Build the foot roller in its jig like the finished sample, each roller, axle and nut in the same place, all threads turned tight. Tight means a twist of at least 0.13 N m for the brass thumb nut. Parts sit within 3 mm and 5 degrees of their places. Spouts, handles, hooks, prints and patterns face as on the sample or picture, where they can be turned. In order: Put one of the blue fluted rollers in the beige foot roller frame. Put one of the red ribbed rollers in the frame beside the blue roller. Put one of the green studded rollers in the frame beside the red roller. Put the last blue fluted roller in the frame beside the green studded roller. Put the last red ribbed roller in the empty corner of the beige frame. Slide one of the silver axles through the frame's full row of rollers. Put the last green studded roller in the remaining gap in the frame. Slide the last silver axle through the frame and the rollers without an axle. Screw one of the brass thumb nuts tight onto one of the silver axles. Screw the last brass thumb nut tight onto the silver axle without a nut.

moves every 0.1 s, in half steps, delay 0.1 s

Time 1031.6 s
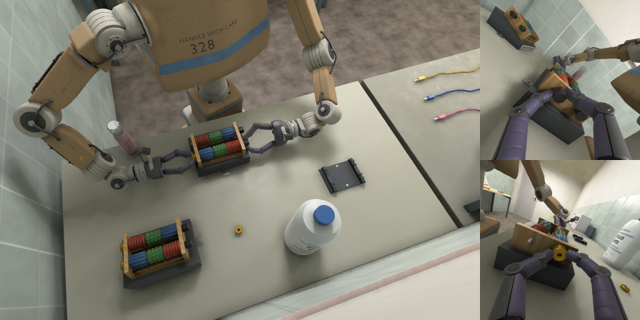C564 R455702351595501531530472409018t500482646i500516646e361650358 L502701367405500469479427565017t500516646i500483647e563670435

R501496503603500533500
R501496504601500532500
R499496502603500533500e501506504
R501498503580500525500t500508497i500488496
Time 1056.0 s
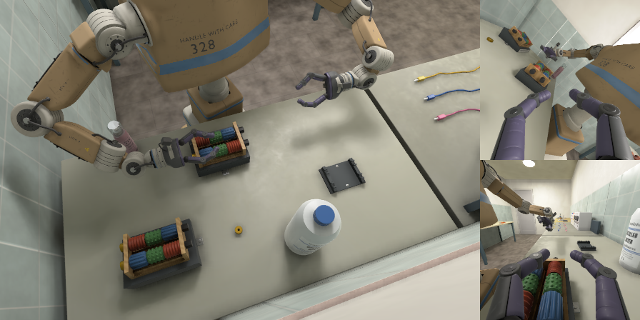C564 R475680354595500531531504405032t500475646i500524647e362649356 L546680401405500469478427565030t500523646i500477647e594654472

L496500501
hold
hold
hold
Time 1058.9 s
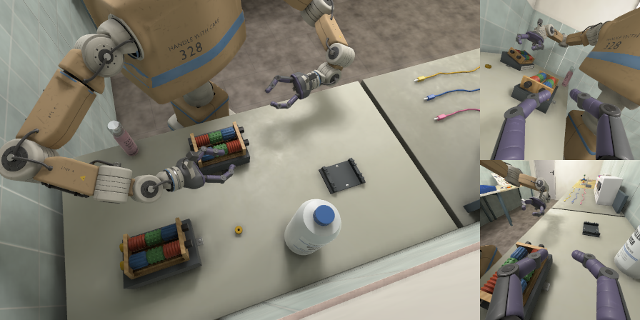C564 R486674334575543550555502416038t500472646i500527647e379638317 L521684399410497456461458582030t500524646i500477647e564659478

R521512427469498545500e616470459 L446550445462512480500
R519520433469498545500e616450465 L456552455466510481500
R518530436469498545500e614442477 L465546466471508485500
R519540441469498545500e617440489 L476534478480504490500
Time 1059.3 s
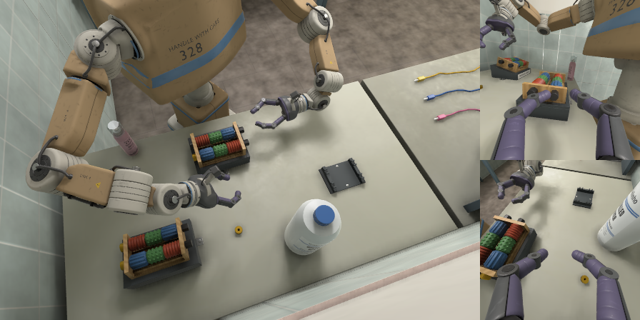C564 R490678316556574538555502416038t500472646i500527647e401632309 L509695386406498466466487593030t500524646i500477647e558658456

R517550447469498545500e620444500 L487522489487502494500
R516560455467498544500e619458515 L492510498
R515566461467500544500e624468527 L496502501499500497500
R511564472471500539500e615478534 L499498504
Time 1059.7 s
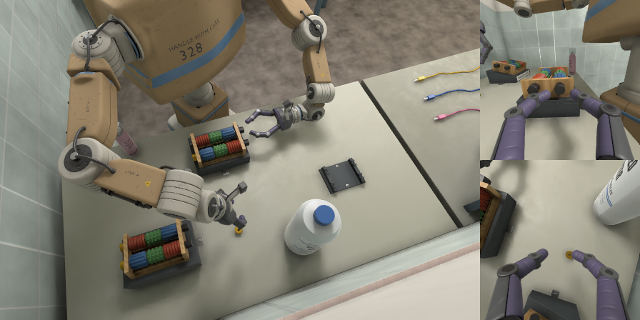C564 R493691302524596518555502417038t500472646i500527647e432619310 L506701382405499468468500595030t500524646i500477647e553658448

R507556479475498534500e603492545
R504542489480498523500e579502535
R503526497487500515500e552506529 Le495494494
R499514502e532502518
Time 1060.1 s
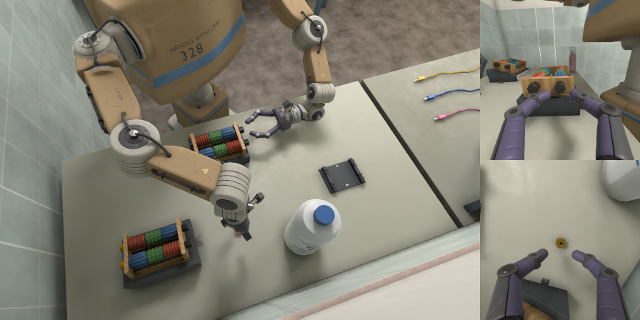C564 R495701297503600503556501417038t500472646i500527647e445618316 L506701382405500468468500595030t500524646i500477647e553658448

R499506504497500503500e520500510
Re513498506
hold
R497498503
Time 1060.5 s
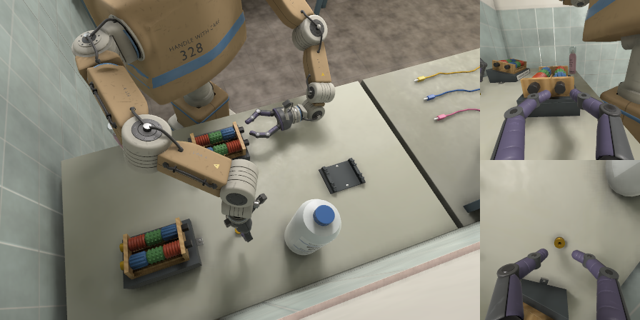C564 R495703296500600500555500417038t500472646i500527647e449617318 L506701382405500468468500595030t500524646i500477647e553658449

hold
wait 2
R496498505
R496496507 L498494506
hold
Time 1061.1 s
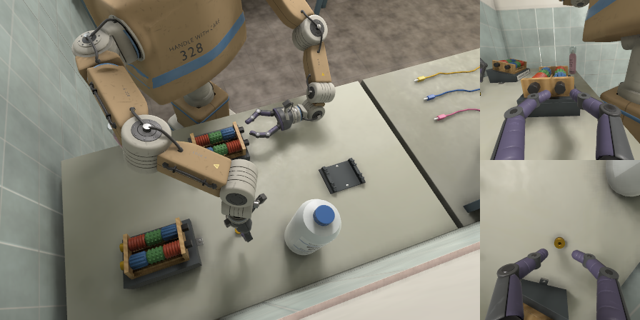C564 R495703296500600500555500417038t500472646i500527647e448617318 L506701382405500468468500595030t500524646i500477647e554658449

hold
hold
R499504504t500503499i500496499 L492498499
R497512503t500507498i500490497 L486498498
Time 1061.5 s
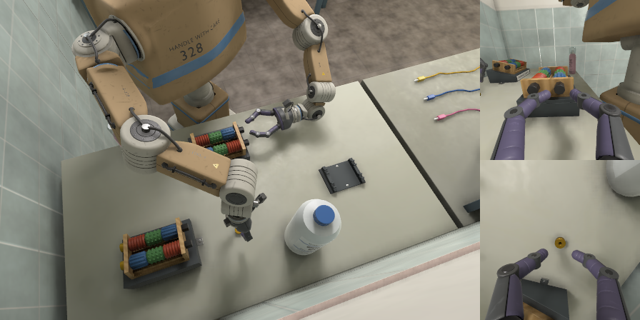C564 R495704296500600500555500417037t500473646i500527647e448618318 L505701382405500468468500595030t500524646i500477647e553659449

R496520505t500503499i500496499 L478498497
R496528505t500507499i500490498e508512507 L472498495
R497532503t500498502i500504502e508516507 L472496495e488504490
R497532503499498497500t500497501 L478496497e487500488
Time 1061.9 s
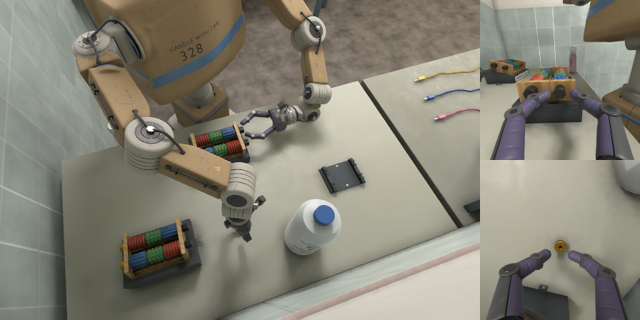C564 R494709296500600500555500417024t500479645i500519645e449620318 L501701381405500469469500595030t500524646i500477647e552660449

R499526504 L484496497498500499500e492498491
R497520503500500500500 L489498501t500496500i500505500
R499510504
R499504504 Lt500496500i500505500
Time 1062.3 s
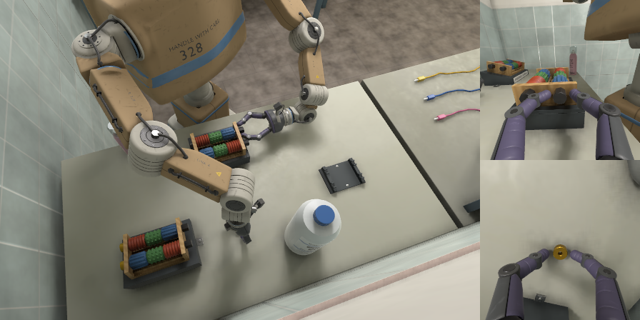C564 R494715296500600500556500417033t500475646i500524647e449623319 L498701380405500469469500595027t500522646i500479647e551661448

L497496503t500496501i500505500
Lt500496501i500505500
Lt500496500i500501500
Rt500504500i500495500 Lt500497499i500505498
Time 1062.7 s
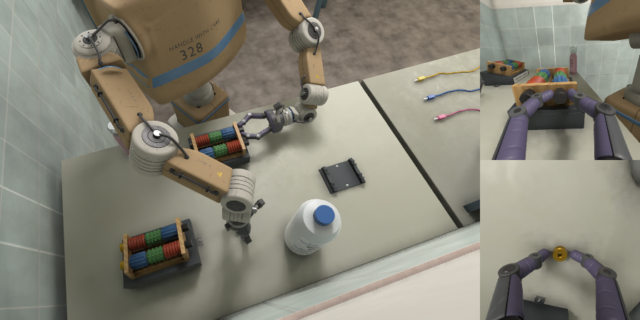C564 R495716296500600500556500417033t500475646i500524647e450624319 L498701380405500469469500595020t500518647i500482647e551661448

Lt500493497i500512495
Rt500504500i500495500 Lt500488495i500520492
Rt500504500i500495500 Lt500487494i500521491
Rt500504500i500495500
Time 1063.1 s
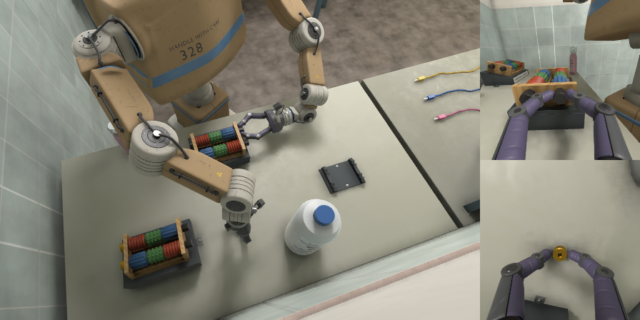C564 R495716296500600500556500417025t500479646i500520647e450624319 L498701380405500469469500595017t500517646i500484646e551661448

Rt500504500i500495500 Li500520492
Rt500502500i500496499
R496498505t500506498i500489496
Rt500511495i500482492
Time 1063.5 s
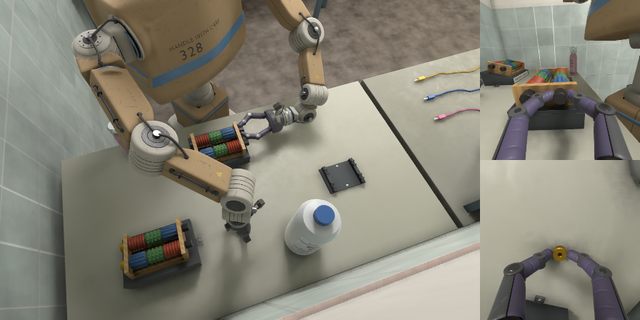C564 R495716296500600500556500417021t500481646i500518647e450624319 L498701380405500469469500595017t500517646i500484646e551661448

Rt500513495i500481492
Rt500513495i500480492
hold
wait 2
R497488503
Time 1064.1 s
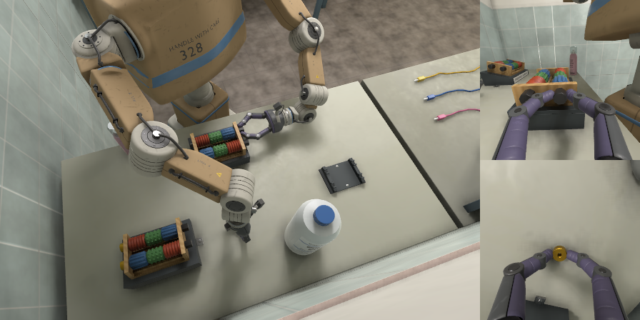C564 R494716296500600500556500417018t500482646i500517646e450624319 L498701380405500468468500595017t500517646i500484646e551661449

R496480505501498498500
R491468508507496492500
R486460510512492483500
R477450512519488474500
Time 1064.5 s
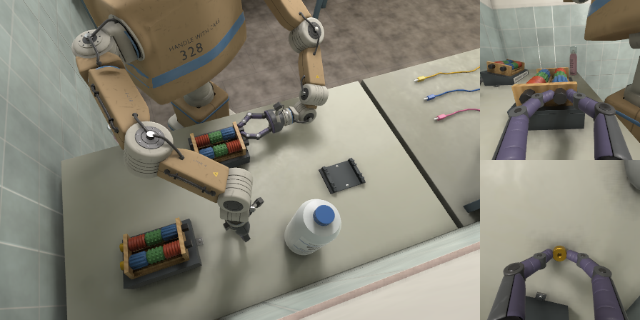C564 R494712297503600502557500418018t500482646i500517646e446622317 L498701380405500469469500595017t500517646i500484646e551661449

R472448516525486468500
R466448521527484460500
R464448526528482457500
R459450535532484453500
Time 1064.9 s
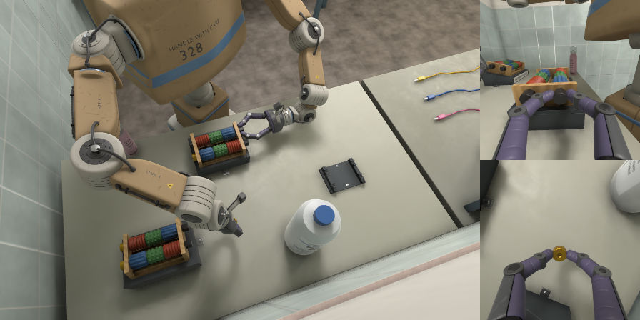C564 R489702300525595519565498424018t500482646i500517646e424619308 L498701380405500468468500595016t500517646i500484646e551661449

R459456544532486453500
R457460551530488453500
R454462559528490450500
R449466568526494450500
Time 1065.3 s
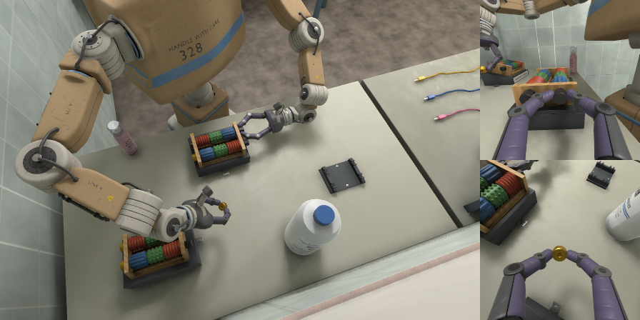C564 R481692309552575542571490430018t500482646i500517646e398623308 L498701380405500468468500595016t500517646i500484646e551661449

R447472575525496449500
R444480585522500450500
R444486591518504451500
R445492596511506453500
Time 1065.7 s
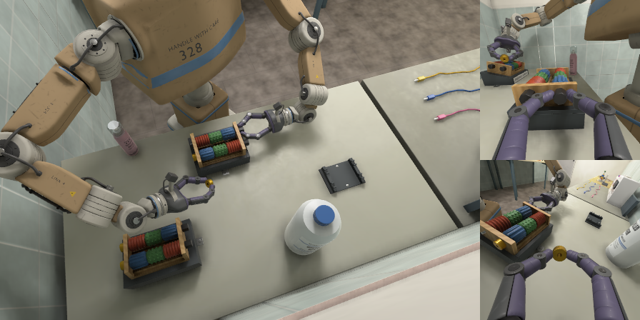C564 R470686325572544554567477429018t500482646i500517646e375627317 L498701380405500468468500595016t500517646i500484646e551661449

R445498596505510458500
R446508596498512460500
R448520593489514461500
R451534583481516467500
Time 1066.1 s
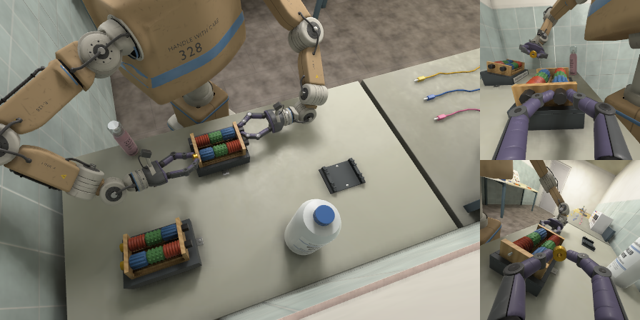C564 R458685345585516549551460424018t500482646i500516646e364625324 L498701380405500468468500595016t500517645i500484646e551661448

R456546574474518469500e523566495
R465552556472516474500
R475550538473514481500
R484540524479510487500
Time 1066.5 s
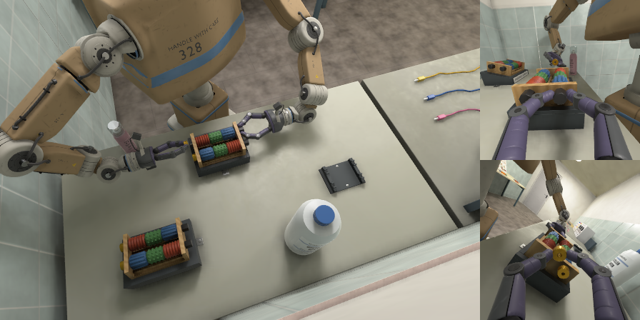C564 R449695360593503537530437428018t500482646i500516646e368637323 L498701380405500468468500595016t500517645i500484646e551660448

R491526514484506491500
R496512507
R499504504498502499500t500513495i500482493
hold
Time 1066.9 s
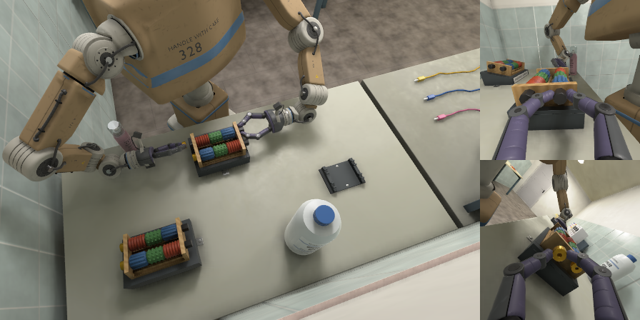C564 R446701363595500532521427435018t500482646i500516646e370648326 L498701380405500468468500595016t500517646i500484646e551660448

hold
hold
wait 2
R502496501
hold
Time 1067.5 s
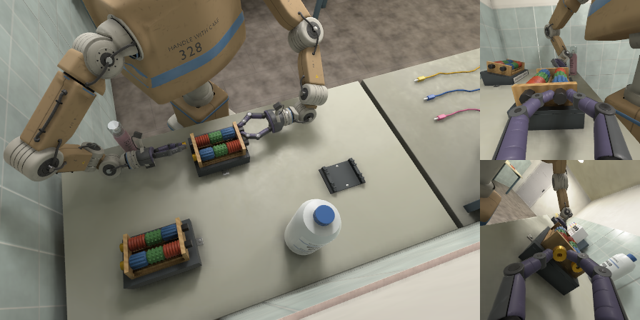C564 R446702363595500531521427435018t500482646i500517646e370648326 L498701380405500468468500595016t500517646i500484646e551660448

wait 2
R501498503
R503498503
R505496504
R509496505
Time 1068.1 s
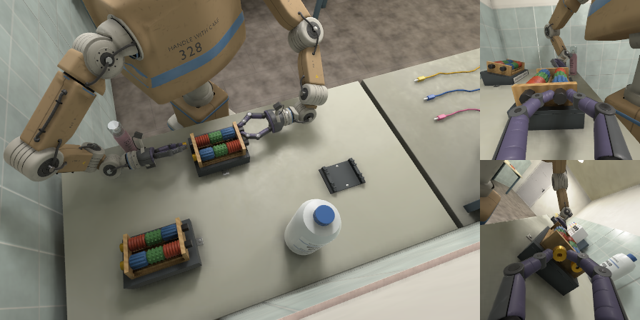C564 R447702363595500531521427435018t500482646i500517646e371648326 L498701380405500468468500595016t500517646i500484646e551661448

R509498505497500501500
R509498505
R507496504
R509496505
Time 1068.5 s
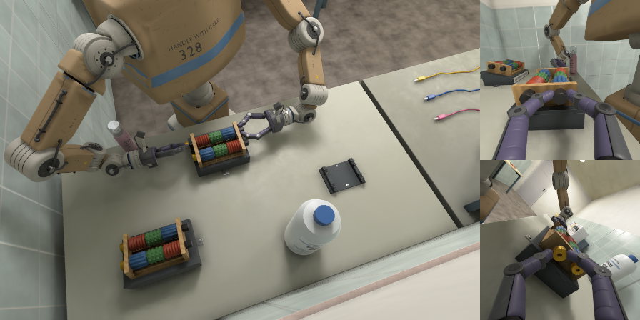C564 R449702363595500531522427435018t500482646i500517646e371648325 L498701380405500468468500595016t500517646i500484646e551661448

R509496505
R507498504
R505498504
R505496504
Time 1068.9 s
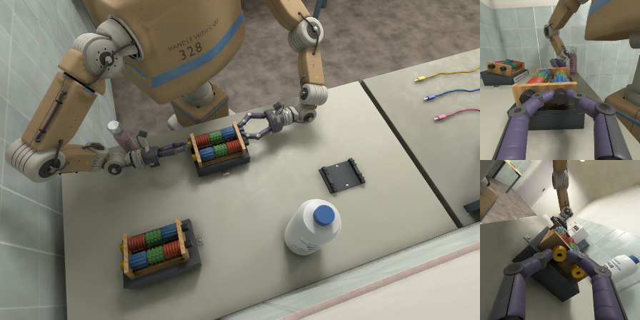C564 R451701364595500531522427435018t500482646i500517646e372648325 L498701380405500468468500595016t500517646i500484646e551661448

hold
hold
hold
R503498505544500514500 L499498504456502486500
R503498503588500528500 L499498504414500473500
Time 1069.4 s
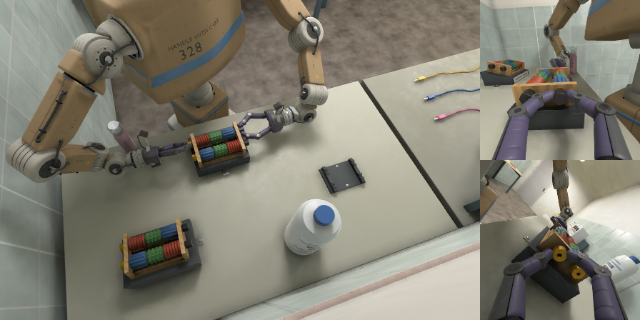C564 R451701364595501531522427435018t500482646i500517646e372648325 L498701380405500468468500595016t500517645i500484646e551660448

R501498503601502532500e500502500 L497498503399500468500
R501496503601502532500 L497498503405500468500
R501496503603500533500 L499496502443500482500
R501498503601500532500 L499496502481500494500
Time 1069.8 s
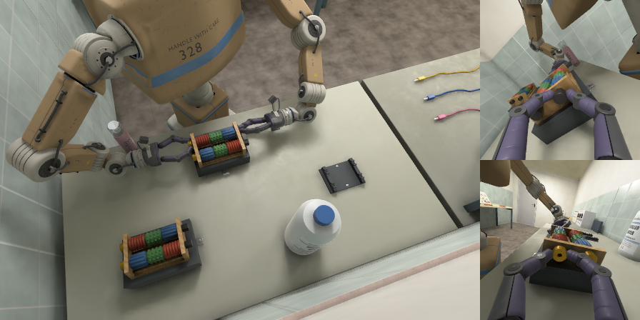C564 R451701364595500531531492405018t500482646i500517646e371648325 L498701380405500469477567571016t500517645i500484646e553660451

R501498503584500527500
R501498503567500521500
R501498503563500520500
R497496501545500516500e487496508
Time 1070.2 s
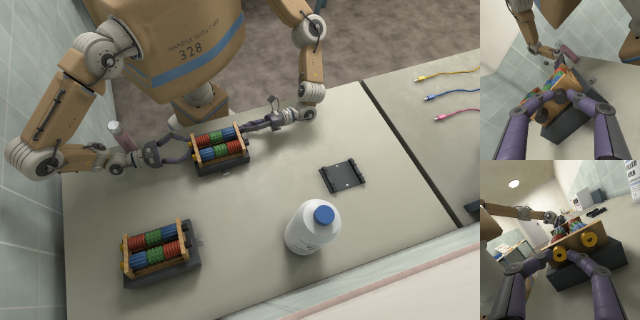C564 R451702364595500531525562425018t500482646i500517646e370648326 L498701380405500469479573565016t500517646i500484646e554660451

R494496500
R492498499
R494498500500500500500
hold
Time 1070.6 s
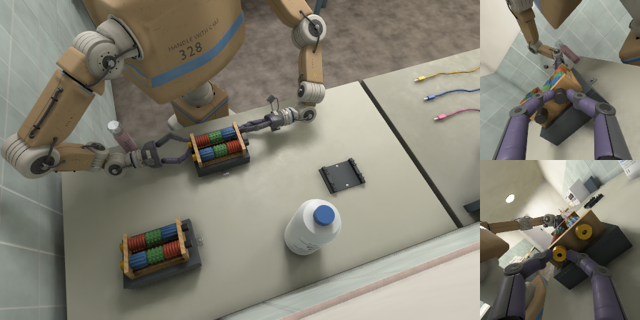C564 R451702364595501532521573435018t500482646i500517646e368647327 L498701380405500469479573565016t500517646i500485646e553660451

hold
R499496502t500510496i500487495 Lt500490497i500513495
R501496504492500498500t500503499i500496499 L501498503506500502500t500497499i500504499
R501496504456500486500t500499500i500501500 L501498503542500513500t500501500i500499500
R501496503416500473500t500496500i500503500 L499498502582500526500t500503500i500497500
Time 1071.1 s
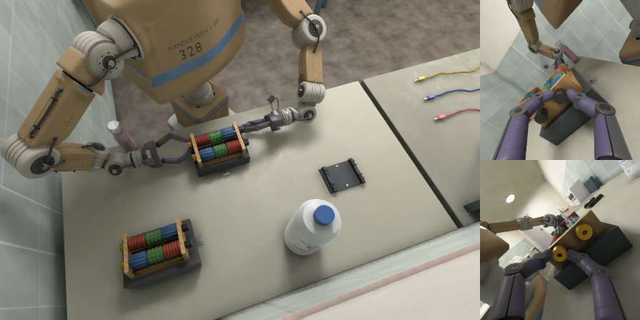C564 R451701364595500532522572434019t500482646i500517647e368647327 L498701380405500469478572566017t500518646i500484646e553660451

R501496503401500467500t500494500i500506500 L499498504599500531500t500505500i500495500
R499496502398500466500t500494500i500506499 L499496504602500534500
R499498504397500467500t500497500i500505500 L499496504600500534500t500502500
R499498504395500467500t500504500i500495500 L499496504603500533500t500495500i500505500
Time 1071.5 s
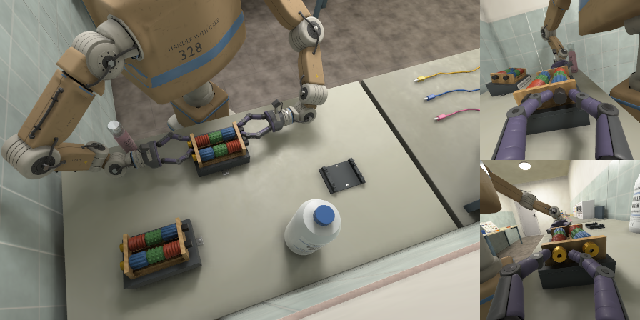C564 R451701364595500531531508405030t500476646i500522647e368647327 L498701380405500468469507595026t500523646i500480647e551661448

R501498503395500467500t500504500i500496500 L499498504603502533500t500495500i500505500
R501498503405500470500t500504500i500495500 L499498504595502530500t500495500i500505500
R499496502441498481500t500504500i500495500 L497496503557500518500t500495500i500500499e488496484
R499496504487498496500t500504500i500495500 L499496504511500504500t500495500
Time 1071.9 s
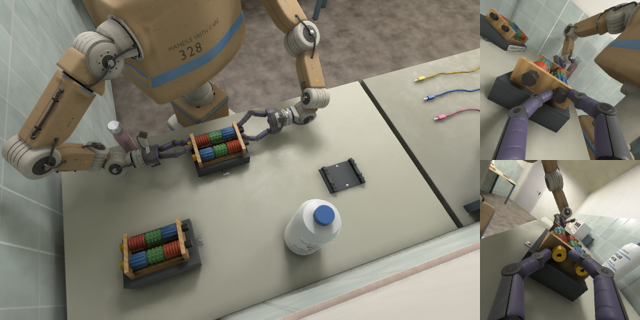C564 R451701364595500531522430432024t500479646i500520647e369647327 L498701380405500469478429567020t500518646i500482647e546660442

R501496504540500513500t500499500i500495500 L499496504458500487500t500497499i500507498
R501498503580502525500t500502499i500496498 L499498504418500474500t500493496i500517494
R499498502599500533500t500509497i500488495 L499498504399500468500t500487494i500525491
R499498502604500535500t500516494i500481491 L501498504395500467500t500485493i500524490
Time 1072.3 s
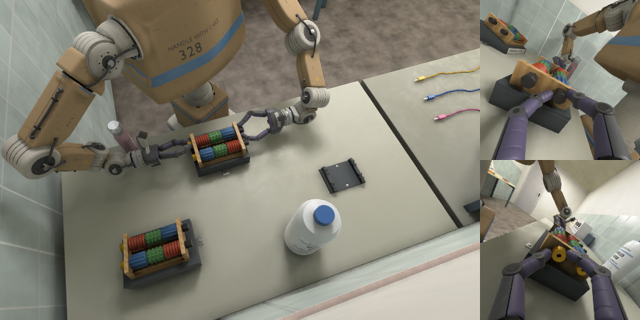C564 R451701364595500531527453416021t500479646i500517647e368647327 L498701380405500469473453584018t500517646i500482646e548660444

R499498504605500533500t500516494i500479491 L501498504396500465500i500522491
R499498504603500533500i500479491e503502499 L501498504398500466500
R499496502605500533500 L501498503395498467500
R499496502595502530500t500511496i500484493 L501498503405498470500t500489496i500516494
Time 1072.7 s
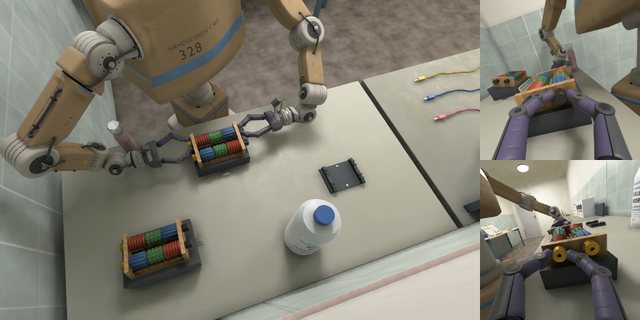C564 R451701364595500532530533411018t500481645i500516646e368647328 L498701380405500469471534590016t500517646i500484646e552660449

R499498504557502518500t500504499i500494498 L501496503443500482500t500496499i500506498
R499498502513500504500t500499500i500501500 L501496503487500496500t500501500i500499500
R497496501460498487500t500497500i500503500 L499498502540500513500t500503500i500497500
R499496502416500473500t500495500i500504500 L499498502582500526500t500505500i500495500
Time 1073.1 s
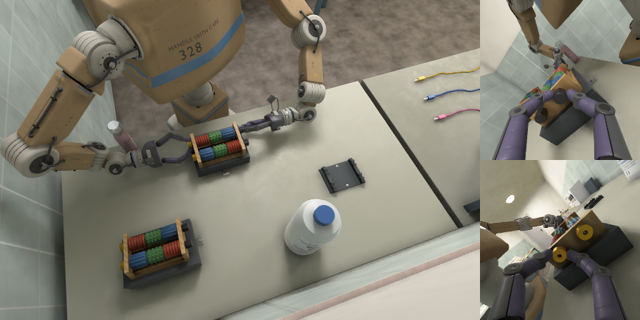C564 R451701364595500531521572434020t500481646i500518646e367647328 L498701380405500469478572566018t500518646i500483647e553660451

R499496504399500468500 L499496502601500532500t500505500i500494500
R499498504397500467500t500498500i500504500 L499496504604500535500
R499498502395500467500e508502494 L499498504604500535500t500501500i500498500e485500481
R501498503395500467500t500504500i500496500 L499498504601500532500t500495500i500505500
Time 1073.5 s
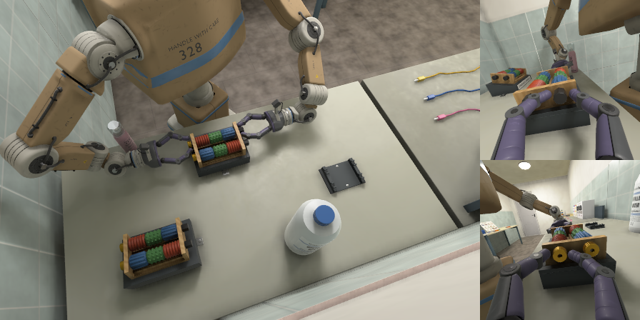C564 R451701364595500531531508405029t500476646i500521646e367647328 L498701380405500469469507595029t500524646i500478647e551661448

R501498503397498467500i500496500 L499496504601500532500i500505500
R499496502405498470500t500504500i500495500 L499496504595500532500t500494500i500505500
R499496502443500482500t500504500i500495500 L499496504557502518500t500494500i500501500
R501498503481500494500t500499500 Lt500495500
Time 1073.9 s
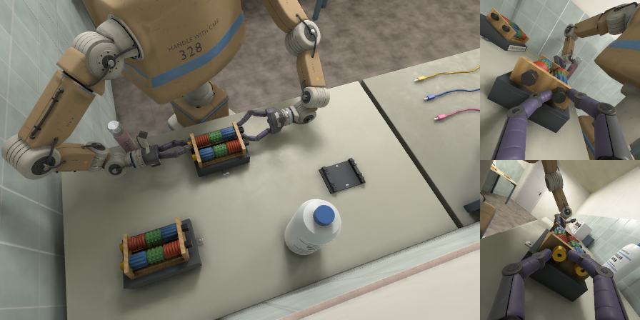C564 R451701364595500531523430432023t500479646i500519646e369647327 L498701380405500468478429567021t500518646i500480647e547660442

Rt500499500i500498500 L499496504500500500500t500499500i500502500
Rt500506498i500492497 Lt500495497i500511496
Rt500513496i500484494 Lt500490495i500520492
Lt500485493i500525489
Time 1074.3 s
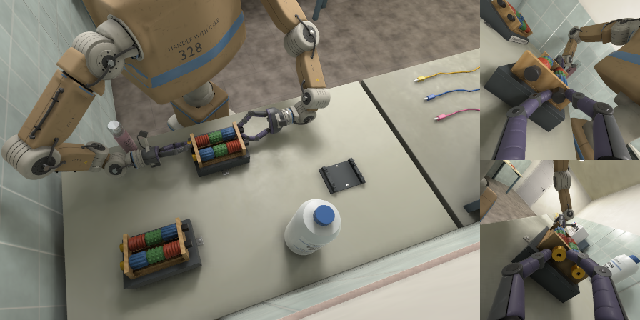C564 R451701364595500531522427435021t500479646i500517647e369647327 L498701380405500469479427565019t500516646i500480647e547660442

R499496504508500502500i500484494 L499498504492500498500t500489496i500519493
R499496504542500513500 L501498504458500487500t500495498i500511497
R499498504580500525500 L501498504420500475500i500510497
R499498502597500531500t500512496 L499496504401500469500t500493497i500512496
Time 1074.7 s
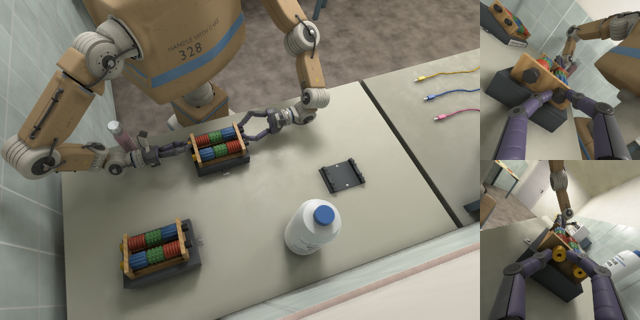C564 R451701364595500531525438425019t500481646i500516646e368647327 L498701380405500469476438575017t500516646i500482646e547660443

R499496502601502532500t500513495i500481492 L499496504399500468500t500491497i500514495
R499496502600502534500t500515494i500479491e503500499 L501496504399500468500t500490496i500516494
R499498504601500532500i500478490 L501496503397500467500t500488495i500518493
R499498502603500533500 L501498503397498467500t500487495i500520492
